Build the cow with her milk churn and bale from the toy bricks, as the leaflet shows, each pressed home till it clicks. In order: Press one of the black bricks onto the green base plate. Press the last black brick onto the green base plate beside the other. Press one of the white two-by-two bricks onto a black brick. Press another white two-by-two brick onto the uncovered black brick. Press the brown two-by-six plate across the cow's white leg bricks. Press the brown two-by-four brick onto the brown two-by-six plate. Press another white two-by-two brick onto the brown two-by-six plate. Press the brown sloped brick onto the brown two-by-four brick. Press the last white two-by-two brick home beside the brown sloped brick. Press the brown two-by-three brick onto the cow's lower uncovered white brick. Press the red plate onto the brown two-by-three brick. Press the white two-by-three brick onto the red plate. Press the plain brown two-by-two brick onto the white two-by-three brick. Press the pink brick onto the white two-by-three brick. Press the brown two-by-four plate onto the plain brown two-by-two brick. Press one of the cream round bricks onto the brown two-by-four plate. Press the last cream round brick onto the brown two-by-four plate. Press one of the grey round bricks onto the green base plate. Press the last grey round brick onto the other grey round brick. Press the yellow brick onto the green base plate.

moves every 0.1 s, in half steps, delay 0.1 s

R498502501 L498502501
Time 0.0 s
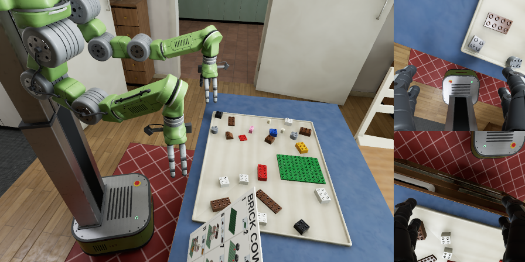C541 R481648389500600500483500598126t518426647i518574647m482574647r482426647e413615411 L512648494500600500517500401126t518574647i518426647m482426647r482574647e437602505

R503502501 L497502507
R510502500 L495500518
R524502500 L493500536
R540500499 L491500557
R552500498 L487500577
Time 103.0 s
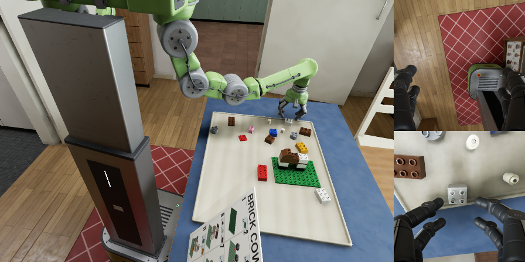C541 R609668477504599514405500532047t518469646i518531646m482531646r482469647e532620449 L383646577500600500595500468126t518574647i518426647m482426647r482574647e386603503

R500508493500502500500
R500516493
R499520496
R499522498
R499518498
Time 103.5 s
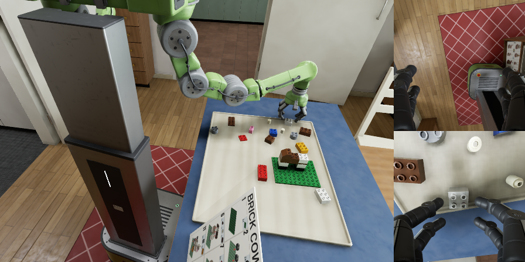C541 R609670476504599514406499533047t518469646i518531646m482531646r482469647e532621449 L383646577500600500595500468126t518574647i518426647m482426647r482574647e386603503

hold
hold
R497502499
R497502499
Rt500502500i500498500m500498500r500503500
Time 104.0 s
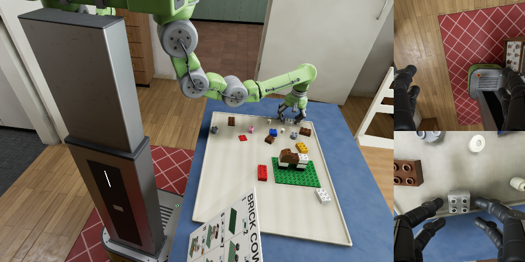C541 R609673476504599514406500533047t518469646i518531646m482531646r482469647e532622448 L383646577500600500595500468126t518574647i518426647m482426647r482574647e386603503

Rt500505500i500496500m500495500r500505500
Ri500496500r500505500
Rt500505500i500495500m500495500r500505500
Rt500505500i500496500m500495500r500505500
Rt500505500i500496500m500496500r500505500
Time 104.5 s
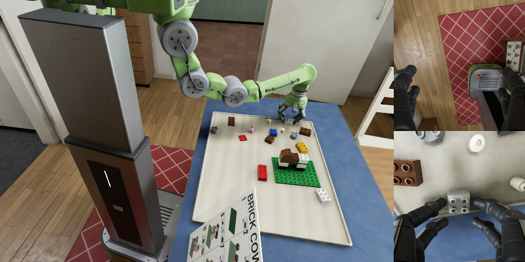C541 R609673476504599514406500533036t518475646i518527646m482526646r482475647e532622448 L383646577500600500595500468126t518574647i518426647m482426647r482574647e386603503

Rt500505500i500496500m500496500r500505500
Rt500505500i500496500m500496500r500505500
Rt500499500i500501500m500496500r500505500
Rt500499500m500496500r500505500
Rm500496500r500505500
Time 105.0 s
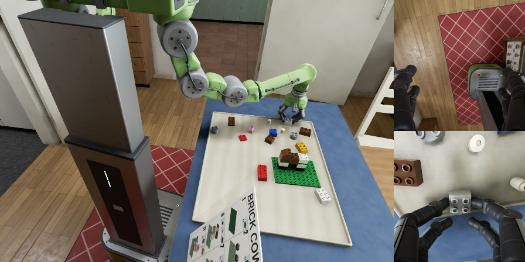C541 R609673476504599514406500533029t518479647i518524647m482520646r482481647e532622448 L383646577500600500595500468126t518574647i518426647m482426647r482574647e386603503

Rm500496500r500505500
Rm500496500r500505500
Rm500496500r500505500
Rm500496500r500505500
Rm500496500r500505500
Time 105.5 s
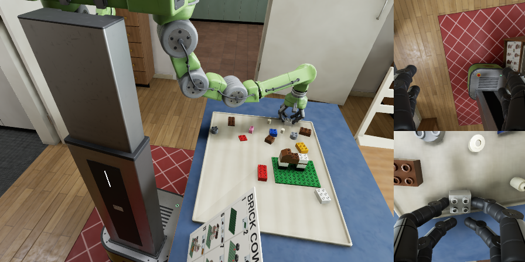C541 R609673476504599514406500533031t518478647i518525646m482514646r482489647e532622448 L383646577500600500595500468126t518574647i518426647m482426647r482574647e386603503

Rm500496500r500505500
Rm500496500r500505500
Rm500495500
Rm500495500
Rm500495500
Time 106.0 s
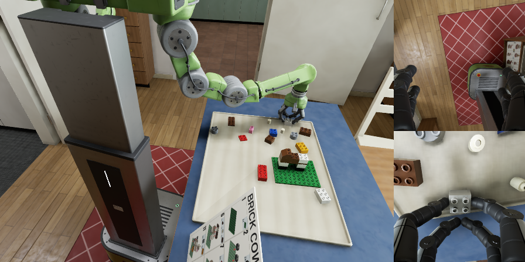C541 R609673476504599514406500533031t518478647i518525646m482509647r482495647e532622448 L383646577500600500595500468126t518574647i518426647m482426647r482574647e386603503

Rt500508498i500490498m500490496r500511495
Rt500521492i500472489m500474484r500528483
Rt500504499i500495499m500493497r500508497
Rt500515494i500478492m500476487r500524486
Rt500526487i500462481m500462474r500538472
Rt500532482i500456473m500457465r500543463
Ri500456474m500457466r500543464
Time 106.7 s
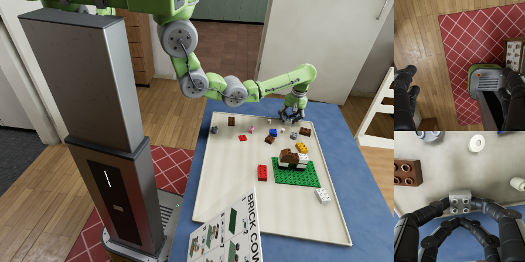C541 R609673476504599514406500533025t518482646i518522646m482505646r482496647e532622448 L383646577500600500595500468126t518574647i518426647m482426647r482574647e386603503

Rt500531483
hold
R499498498
R498482489499506498500
R493466476499512498500
R487456453502524499500
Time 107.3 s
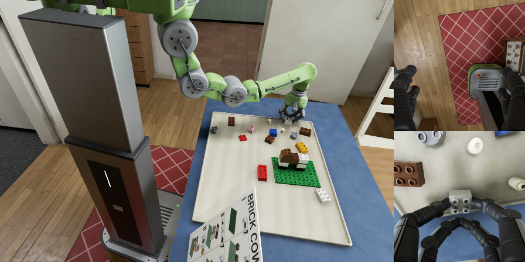C541 R609669474506599513407500537025t518482646i518522646m482505646r482496647e531622448 L383646578500600500595500468126t518574647i518426647m482426647r482574647e386603503

R485454435500534500500
R484458424500538500500
R485462421500540500500
R485468421501540502500
R483472422499540503500
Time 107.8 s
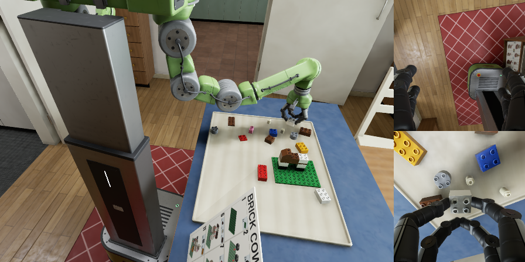C541 R605659456511599512424500564025t518482646i518522646m482505646r482496647e526622441 L383646577500600500595500468126t518574647i518426647m482426647r482574647e386603503

R483476422499540503500
R483478422498542501500
R483480422498540501500
R484482424498540501500
R483484422500540500500
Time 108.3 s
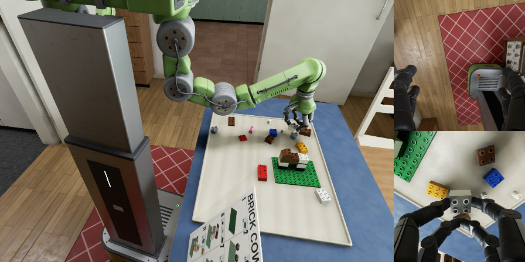C541 R602653438513599508448500585025t518482646i518522646m482505646r482496647e522622436 L383646577500600500595500468126t518574647i518426647m482426647r482574647e386603503

R483486422500540500500
R484488424498540501500
R484490424499540503500
R484496424501540502500
R484498424500540500500e494488477
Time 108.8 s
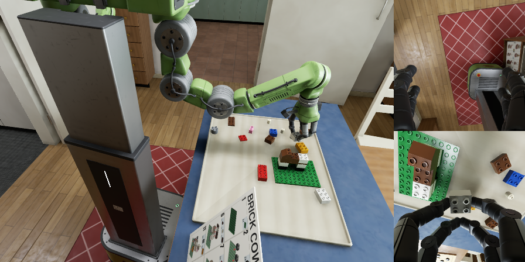C541 R597649416515599503485499599025t518482646i518522646m482505646r482496647e520622428 L383646577500600500595500468126t518574647i518426647m482426647r482574647e386603503

R487506427498538501500e490488482 Le499500503
R487514434498534501500
R489524452500524500500
R494524473499514498500
R498518489
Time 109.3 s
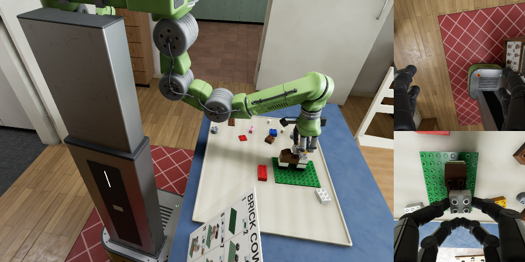C541 R595652403515599499509499600025t518482646i518522646m482505646r482496647e518622425 L383646577500600500595500468126t518574647i518426647m482426647r482574647e386604503

R498508497
hold
hold
R492502496500502500500
R488502493
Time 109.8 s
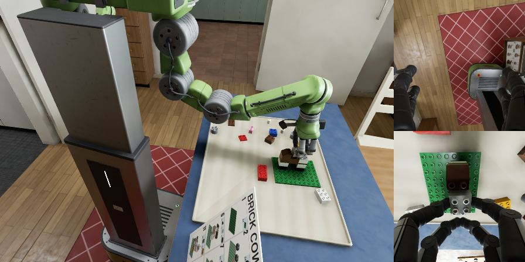C541 R595654402515599498511500599025t518482646i518522646m482505646r482496647e518623425 L383646577500600500595500468126t518574647i518426647m482426647r482574647e386604503

R491502494500502500500
R495502496
R496504498
R497506499
R499508498
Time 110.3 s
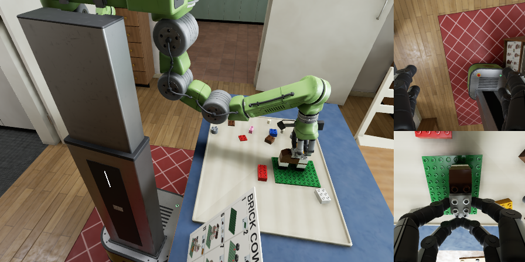C541 R593654401515599498512500599025t518482646i518522646m482505646r482496647e517624425 L383646577500600500595500468126t518574647i518426647m482426647r482574647e386604503

R499510498
R499512498
R497518499
R497524499
R496528501
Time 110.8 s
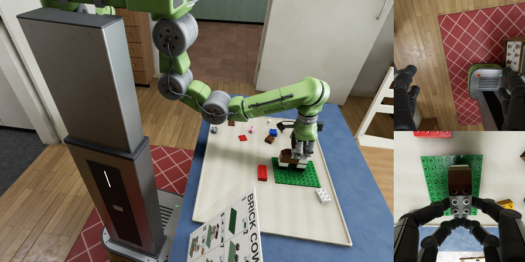C541 R593656401515599498512500599024t518482645i518522645m482505646r482496647e516625425 L382646577500600500595500468126t518574647i518426647m482426647r482574647e386604503

hold
hold
R497514499t500524489i500465484m500465477r500535476
R499508498t500508497i500487497m500487494r500513494
R499504498t500499500i500500501m500501500r500499500
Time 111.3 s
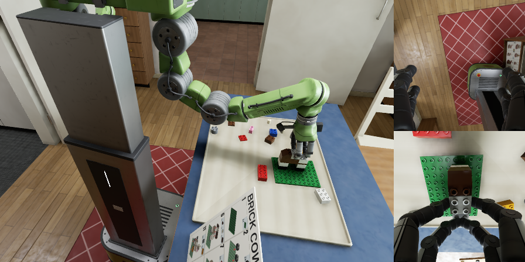C541 R593656401515599498512500599025t518481645i518523646m482506646r482496647e516625425 L382646577500600500595500468126t518574647i518426647m482426647r482574647e386604503

R499502498t500499500i500501500
Rt500499500i500501500m500501500r500499500
R499502498t500499499i500501499m500501499r500499499
R497500499t500495500i500505500m500506499r500494499
R498494501t500487500i500513500m500517499r500483499
R502480506500502500500t500487501i500513501m500522501r500476500
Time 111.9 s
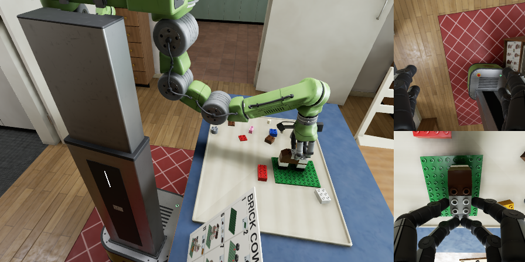C541 R593655401515599498512500599035t518476645i518527646m482511646r482491646e516624425 L383646577500600500595500468126t518574647i518426647m482426647r482574647e386604503

R508468516t501493501i500508501
R523466540502506503500t501499501i500501500
R536474567502512506500t500503500i500497500m500504500e538458520 Le501496502
R545488588502514506500i500496500
R550504594502514506500i500495500
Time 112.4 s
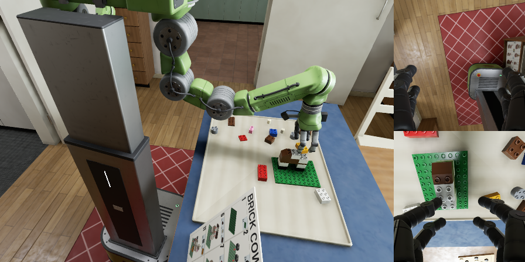C541 R599648412512599498518500598052t518468647i518536647m482531647r482469647e523618429 L383646577500600500595500468126t518574647i518426647m482426647r482574647e386604503

R550518594503514508500
R550522594503516508500
R547528591503514505500
R546534589503514505500
R544542586503514505500
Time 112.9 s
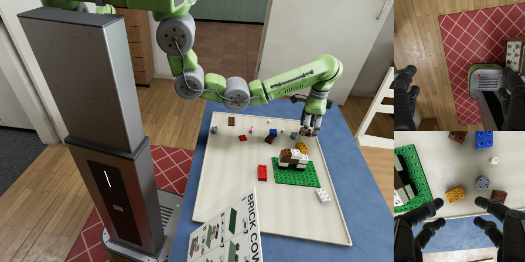C541 R612653436504600498530501595047t518469646i518532647m482531647r482469647e537616438 L383646577500600500595500468126t518574647i518426647m482426647r482574647e386604503

R542546583503514505500
R534548568504510502500
R526548552503508501500
R516544530
R507536514503504498500
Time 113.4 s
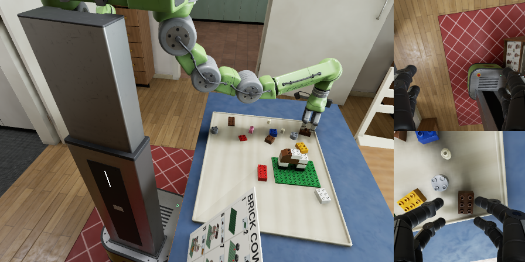C541 R621665454499600499540501592047t518469646i518532647m482531647r482469647e546614445 L383646578500600500595500468126t518574647i518426647m482426647r482574647e386604503

R501520502
R499508498
R499502498
hold
hold
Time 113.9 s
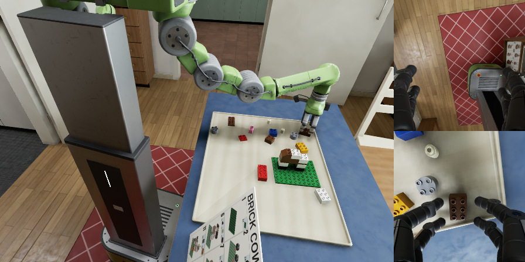C541 R622668455500600500541500591047t518469646i518532647m482531647r482469647e545614445 L383646577500600500595500468126t518574647i518426647m482426647r482574647e386604503

R499504496
R499508491
R500514493
R498520497
R499522498
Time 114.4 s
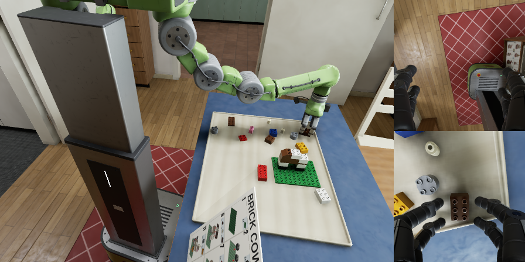C541 R622671455500600500541500591047t518469646i518532647m482531647r482469647e545615444 L383646577500600500595500468126t518574647i518426647m482426647r482574647e386604503

R499518498
R499510498
hold
hold
hold
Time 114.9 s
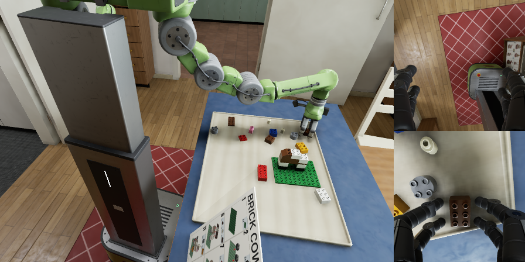C541 R622673454500600500541500591047t518469646i518532647m482531647r482469647e545616444 L383646577500600500595500468126t518574647i518426647m482426647r482574647e386604503

hold
Rt500504500i500495500m500494500r500505500
hold
Rt500504500i500495500m500494500r500505500
Rt500504500i500495500m500494500r500505500
Rt500504500i500495500m500494500r500505500
Rt500504500i500495500m500494500r500505500
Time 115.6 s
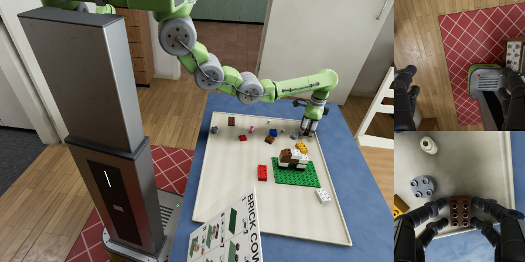C541 R622673454500600500541500591036t518474646i518526647m482525647r482474647e545616444 L383646577500600500595500468126t518574647i518426647m482426647r482574647e386604503

Rt500504500i500495500m500494500r500505500
Rt500504501i500495500m500499500r500501500
Rt500505498i500491497m500490496r500510497
R497502499t500518493i500473489m500471487r500528488
Rt500529485i500459476m500458475r500543476
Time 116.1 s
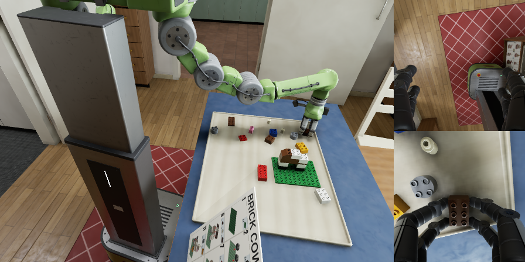C541 R622673454500600500541500591026t518478646i518521646m482520647r482478647e545616444 L383646577500600500595500468126t518574647i518426647m482426647r482574647e386604503

Rt500532483i500456473m500455471r500546472
R501492494
R504478485
R507462464500496500500
R507452439500492500500
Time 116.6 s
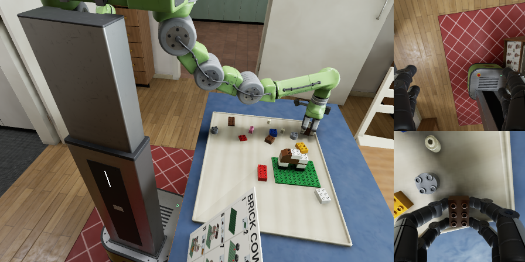C541 R623669451500600500540500592025t518480646i518520646m482519646r482479646e546614443 L383646578500600500595500468126t518574647i518426647m482426647r482574647e386604503

R503448418500490500500
R492450406500486500500
R475456406498484501500
R460460409498484501500
R448464412498486501500
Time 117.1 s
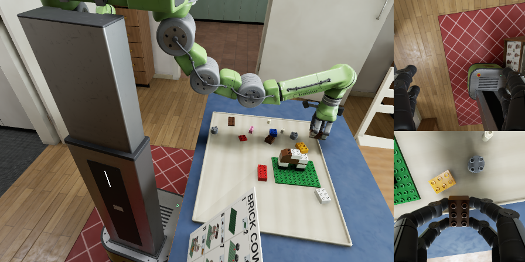C541 R619657429500600500529500596025t518480646i518520646m482519646r482479646e543613433 L383646577500600500595500468126t518574647i518426647m482426647r482574647e386604503

R439468413498486501500
R435476416499484503500
R437482417499484503500
R446494423499486503500
R457504433498488501500
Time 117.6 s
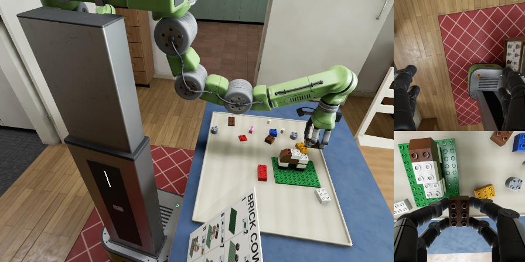C541 R604651408501600500516500599025t518480646i518520646m482519646r482479646e532614424 L383646577500600500595500468126t518574647i518426647m482426647r482574647e386604503

R471516450499492503500
R481522469
R492520484500498500500
hold
hold
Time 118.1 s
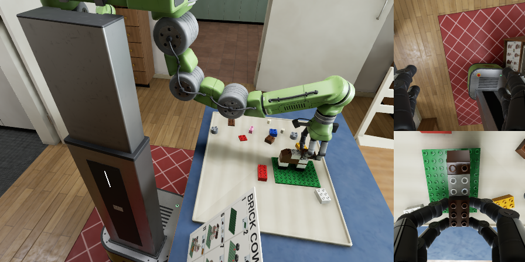C541 R600654401500600500512500599025t518480646i518520646m482519646r482479646e529616422 L383646577500600500595500468126t518574647i518426647m482426647r482574647e386604503

R497502499
hold
R497502499
R494502502500498500500
R494502502500496500500
R496504501
hold
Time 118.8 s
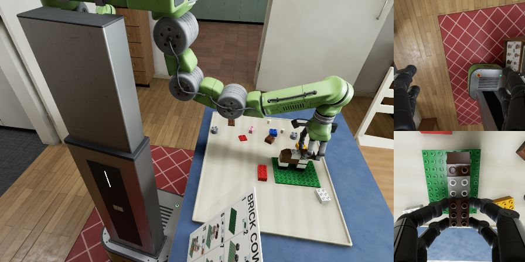C541 R599655401500600500510500599025t518480646i518520646m482519646r482479646e529616422 L383646577500600500595500468126t518574647i518426647m482426647r482574647e386604503

hold
R499504498
R496508498
R496510498
R497516499
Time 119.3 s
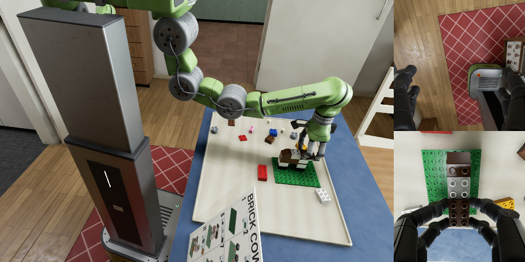C541 R599655401500600500510500600025t518480645i518520646m482519646r482479646e528617422 L383646577500600500595500468126t518574647i518426647m482426647r482574647e386604503

R497522499
R494526499
R494526499
hold
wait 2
R496518501
